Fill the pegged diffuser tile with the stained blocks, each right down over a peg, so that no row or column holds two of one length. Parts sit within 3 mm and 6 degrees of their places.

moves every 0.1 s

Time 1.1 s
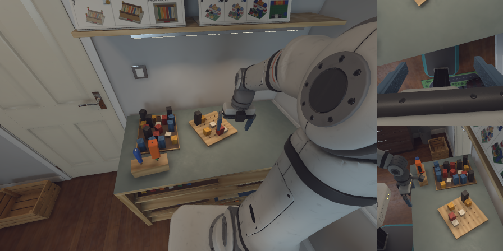C546 R548616358500600500600500499110e539514275

hold
B502500506
B507500521
B513501542
B518501560
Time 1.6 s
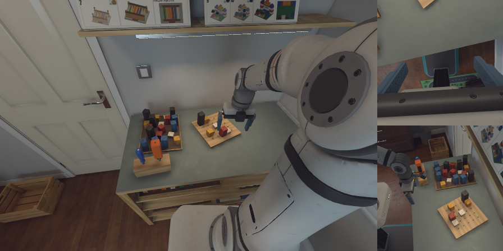C546 R548616358500600500600500499110e540514274

R498500501 B520501571
B519501571
B514502562
B507502542
R501500498
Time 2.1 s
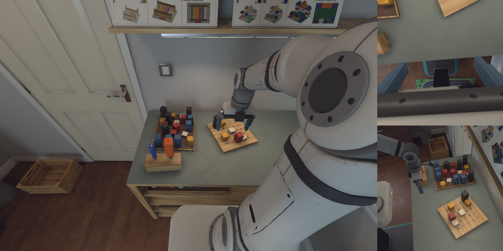C546 R548616358500600500600500499110e539514275

hold
R501500500
hold
hold
hold
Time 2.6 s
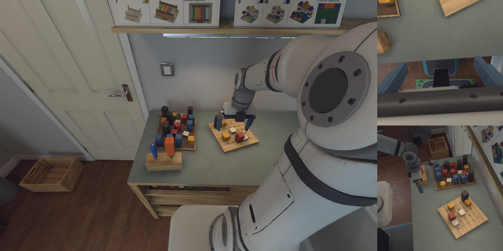C546 R548616358500600500600500499110e539514275

hold
hold
R494501506500500500460 B500500500
R485503513500499500460
R474506523500497500460
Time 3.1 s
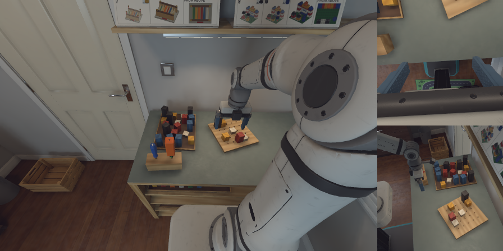C546 R544617361500600500600500500100e539514277

R467508531500494500460
R462509535500490500460
R460509536500487500460
R460509536500485501500
R460509536501485501500
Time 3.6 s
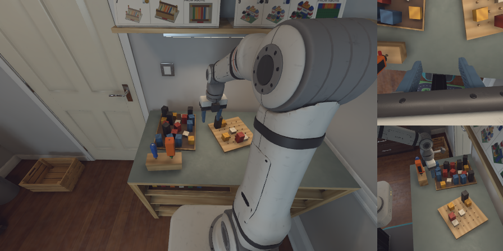C546 R525621379501600499598500520055e535518295

R460509537501485501500
R459509537501485501500
R460509536500485501500
R460509536500485500500
R460509536501485500500
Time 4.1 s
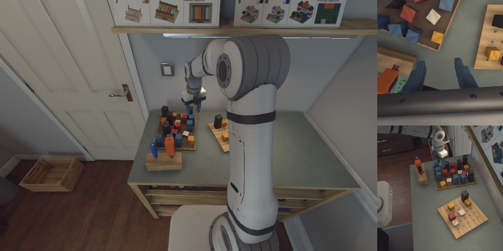C546 R504626397501600499590500545047e527527313

R460510536501485501500
R461512536501486501500
R462515535500487501500
R466521530500491500500
R473525524501495500500
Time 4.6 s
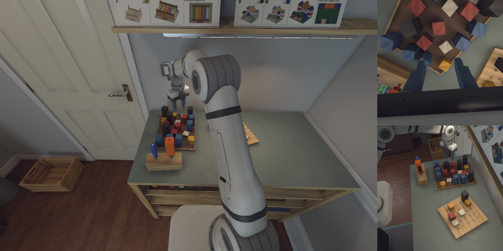C546 R486635414501600499578500562047e516541330

R484524514
R493518507
R499510502
hold
hold
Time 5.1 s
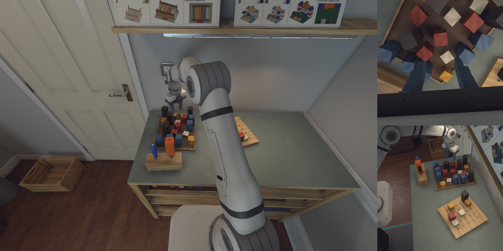C546 R483641417500600500578500563047e513546335

hold
hold
R499509502500499500500
R497520505500498500500
R497534506
R497541506500498500500
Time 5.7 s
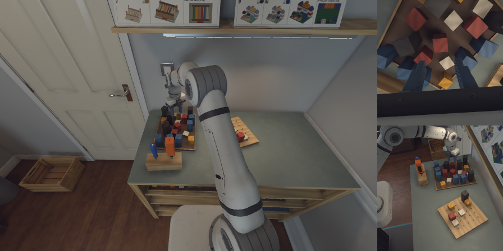C546 R482651418500600500577500564047e512550338

R498545503
R499542502
R500534501
R500524500
R500512500
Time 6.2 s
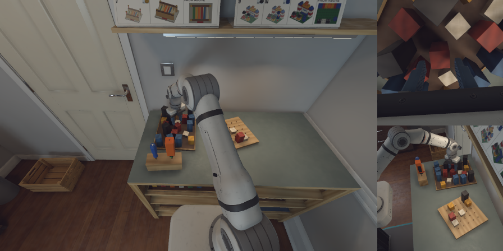C546 R482668419500600500576500565047e509559344

hold
hold
hold
hold
R500506499
R500512499
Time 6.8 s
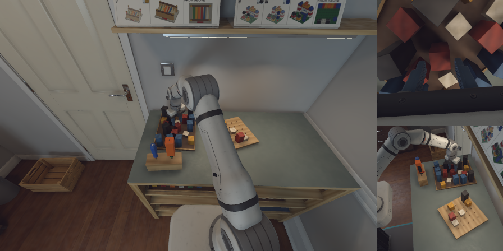C546 R482670419500600500576500565047e509560345

R500517499
R500516500
R500513500
R500510500
hold
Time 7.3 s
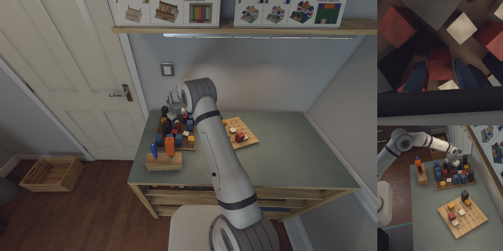C546 R482677419500600500576500565047e508563347

hold
hold
R500500500500500500481
hold
hold
hold
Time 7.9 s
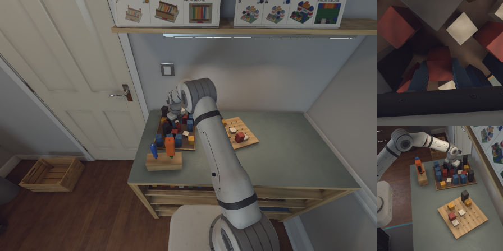C546 R482677419500600500576500565036e508564347

hold
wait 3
R500490499
R500480499
R501469499
R502465499
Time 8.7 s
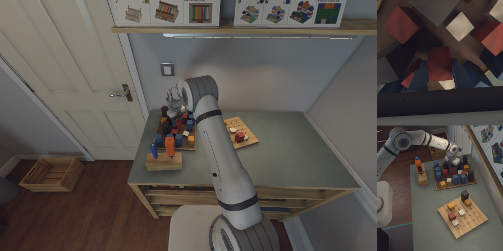C546 R482670419500600500576500565036e509560345

R506462499
R514462498
R530466497500501500500
R544472495500503500500
R552480494500505500500
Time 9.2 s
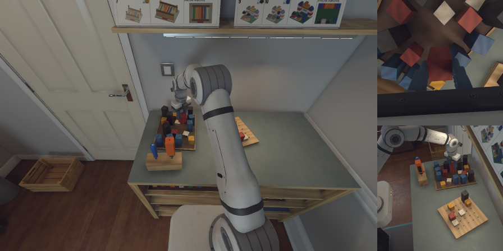C546 R493653418500600500577500564036e517549339

R555484494499506499500
R556487494499507499500
R556488494500507500500
R556488494500507500500
R556488494500507500500
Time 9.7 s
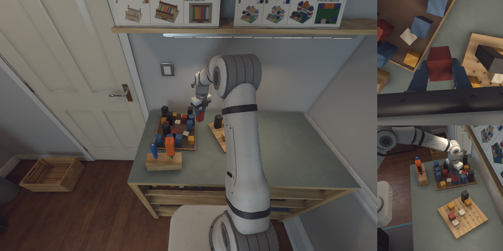C546 R521646415500600500584500554036e530541334

R556488494500507499500
R556489494500506499500
R556488494500506499500
R556488494500507500500
R556488494500507500500
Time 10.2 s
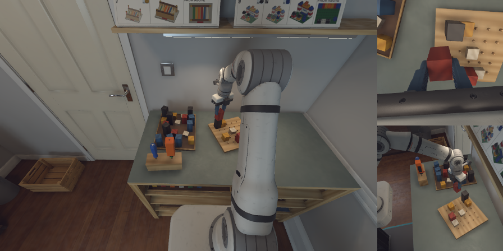C546 R549640412500600500590500544036e543537329

R556488494500507500500
R556488494500507500500
R556489494500507500500
R557491494500506499500
R556494494499505499500
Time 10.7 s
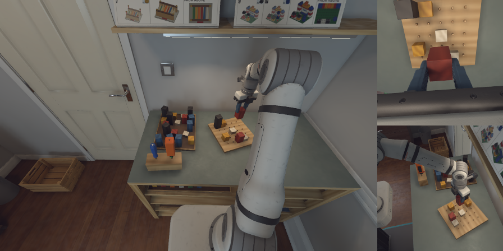C546 R578634409500600500594500533036e555536327

R550502495
R542509496500502500500
R526515497
R512516499
R503511500
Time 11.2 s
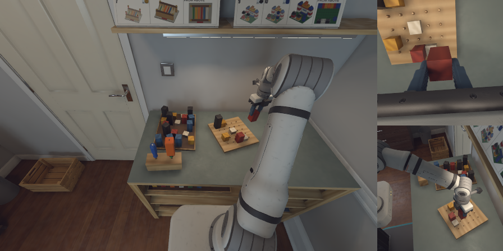C546 R595639407500600500595501530036e564540328

hold
R500500499
hold
hold
R500506505500499500500
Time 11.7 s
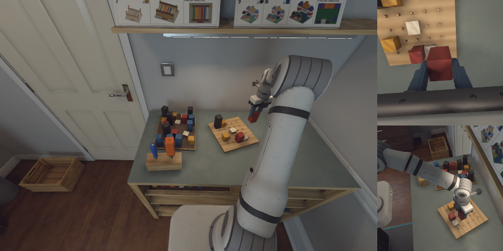C546 R596640407500600500595500530036e564540329

R501514508501498500500
R501525507
R501532503
R500536500
R500537500
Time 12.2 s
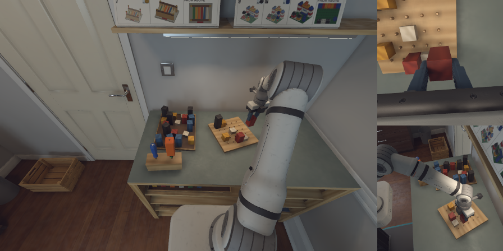C546 R596653409500600501595500531036e566546334

R500534500
R500529500
R500523500
R500519500
R500516500
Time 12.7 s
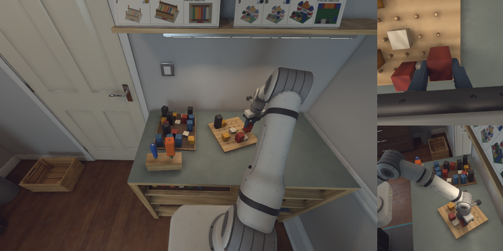C546 R596667409500600501595500531036e568552339

R500515500
R500512500
R500510499
R500506500
hold
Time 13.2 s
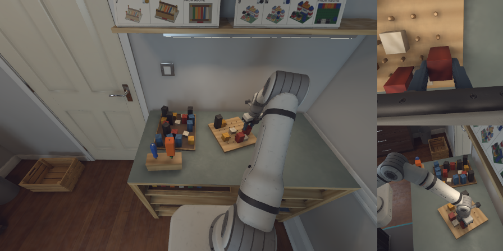C546 R596673409500600501595500531036e569555341

hold
R500501500500500500511
hold
hold
hold
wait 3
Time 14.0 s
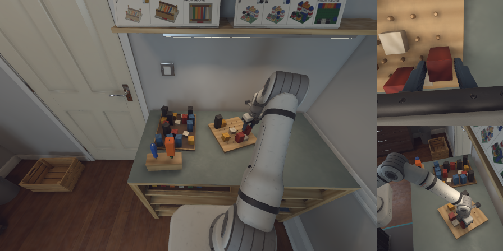C546 R596673409500600501595500532047e569555341

hold
R500494500
R500485500
R497475500
R491468501
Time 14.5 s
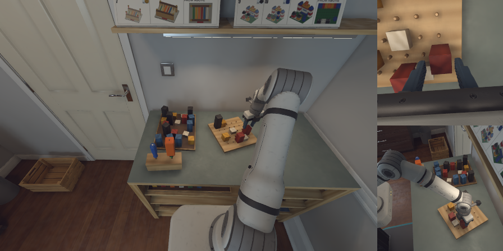C546 R595667409500600501595500531047e568553339

R478468504500498500500
R462474508500495500500
R449483510499491500500
R444489511499487500500
R443494512500484500500
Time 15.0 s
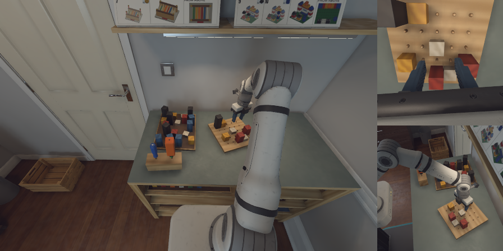C546 R574656414500600500589500545047e557546337

R443496512500482500500
R442496512500482500500
R442496512500482500500
R443496512500483501500
R443496511500483501500
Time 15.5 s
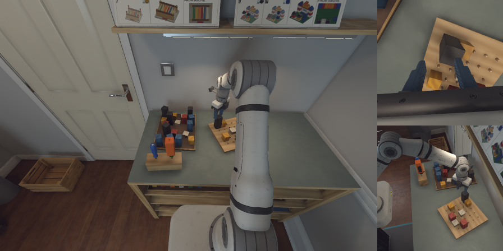C546 R545654420500600500571500570047e543546340

R443496511500482500500
R442496512500482500500
R443496512500482500500
R443496512500482500500
R443496512500482500500
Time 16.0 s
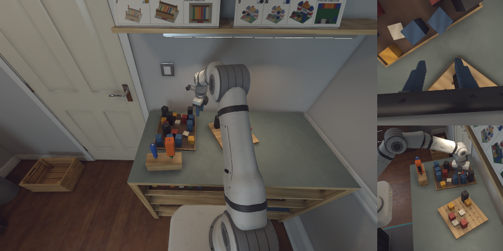C546 R515652426501600500546500589047e528551343

R442496512500483501500
R443497511500483501500
R443496511500482500500
R443497512500483500500
R443499512500486500500
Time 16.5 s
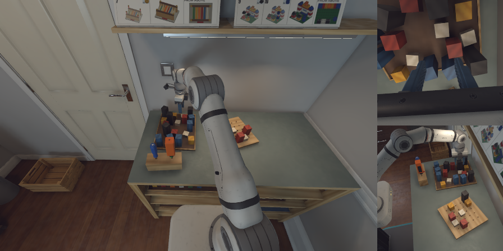C546 R486651432501600500517500599047e514561347

R447505511500491501500
R451512510501495501500
R464518508
R480520504500499500500
R494515502
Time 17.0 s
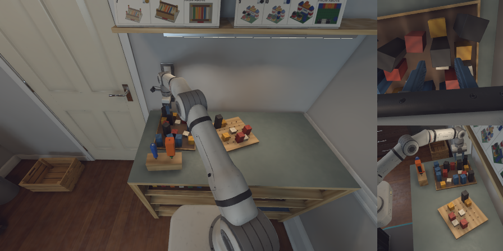C546 R468658436501600499510500600047e503577352

R499507500
hold
hold
R500500500
R500501500
R500506500500499500500
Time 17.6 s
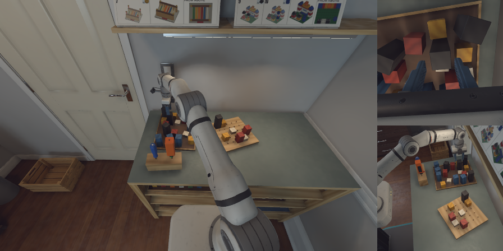C546 R468659436501600500510500599047e502579352

R500512501
R500516501
R500515501
R500512500
R500509499
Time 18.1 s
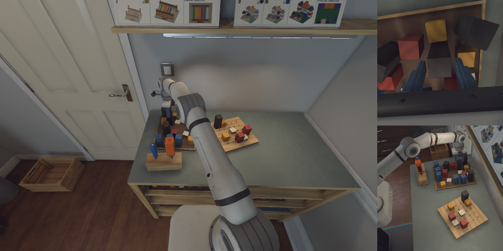C546 R468666437501600500509500600047e502582354

R500505499
R500502500
hold
R500500500500500500481
hold
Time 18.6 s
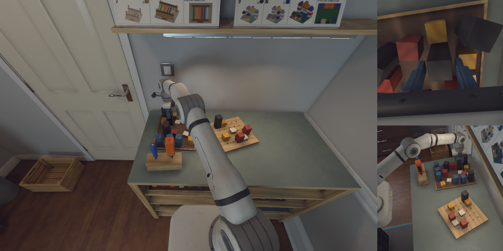C546 R468668436501600500509500600046e502583354

hold
hold
hold
hold
R500489500
R500479500
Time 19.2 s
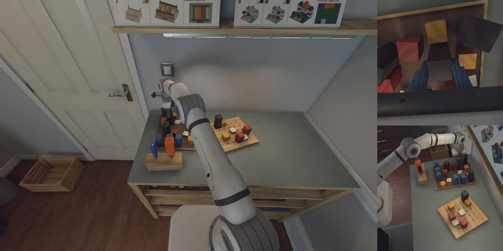C546 R468667436501600500509500600036e502582353

R501468499
R501464498
R501460499
R504460499
R517462497500501500500
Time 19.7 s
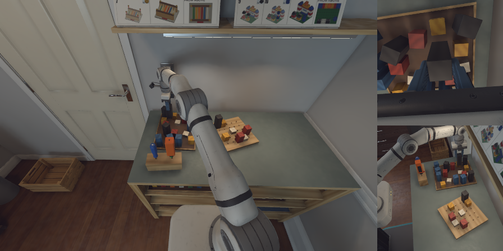C546 R468649436501600500509500600036e503575351

R532465495500504500500
R547473493500509500500
R554483492500513500500
R557491492500517500500
R557493491500518500500
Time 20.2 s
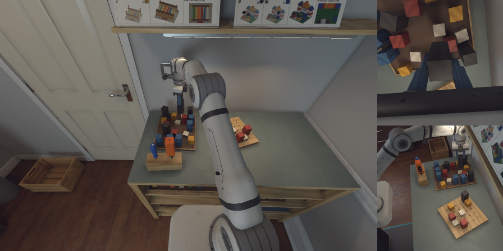C546 R491637433500600500526500597036e516557345

R558494491500519500500
R558495491499519499500
R558496492499519499500
R558496492500518500500
R558495491500518500500
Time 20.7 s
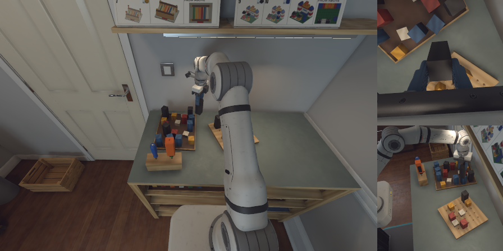C546 R520635429500600500556500583036e530547340

R558494491500519500500
R558495491500519499500
R558495492500518499500
R558495491500518500500
R557495491500519500500
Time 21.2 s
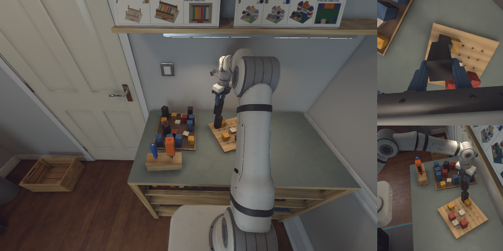C546 R550632425500600500580500560036e543543336

R558495491500519500500
R558495492499518500500
R558496492500515500500
R557497492500512499500
R553499492500508499500
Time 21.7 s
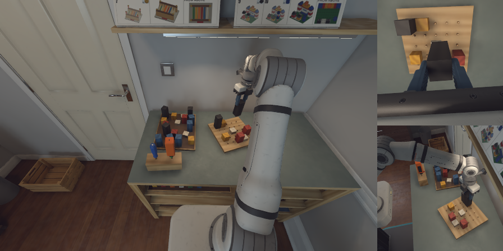C546 R579630420500600500594500535036e556543334

R546503493
R531508495
R516510497
R505507499
hold
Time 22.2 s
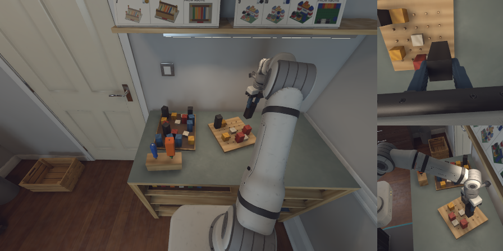C546 R593634418500600500595500532036e563545334

hold
hold
hold
hold
R499508501
R499517501
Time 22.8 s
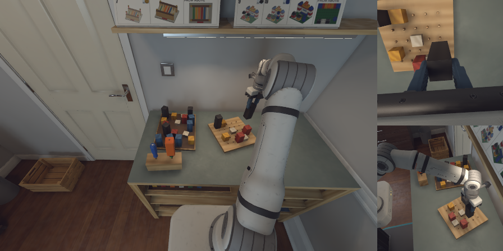C546 R593636419500600500595500532036e563546335

R499527501
R500530500
R500527500
R500520500
R500517500
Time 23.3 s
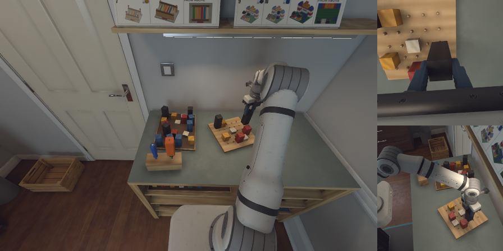C546 R593649418500600499595500532036e564550338

R500516499
R501516500
R501516499
R500516499
R500515499
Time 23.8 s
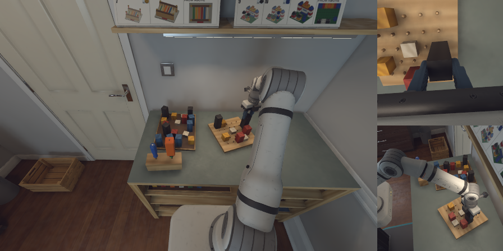C546 R593657418500600500595500532036e565553341

R500515500
R500515500
R500514500
R500510500
R500505500
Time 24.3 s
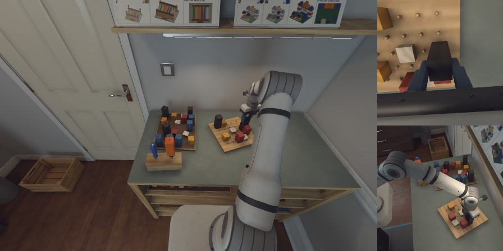C546 R593664418500600500595500532036e566556343

hold
hold
R500501500500500500511
hold
hold
hold
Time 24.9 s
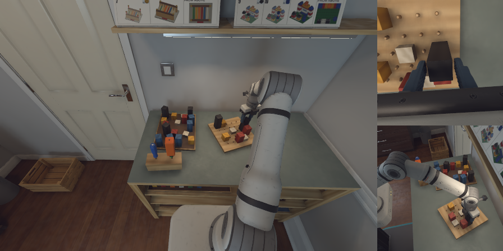C546 R593664418500600500595500532047e566556343

hold
hold
R500494500
R500486499
R498476499
R494470498
